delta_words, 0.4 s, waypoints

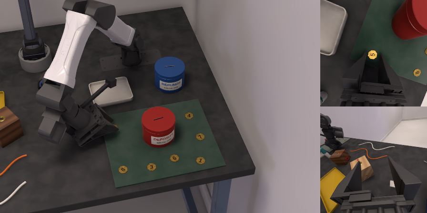R -704 1017 917, 77 22 -61, -63 3 -78, 75. L -139 1112 1006, 47 85 21, 43 -1 -90, 36. Camera 1136, 0 72 70, 100 0 0

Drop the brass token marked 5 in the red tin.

R right 0 L right 1 down 5 away 2 tipaway 1 tipright 1
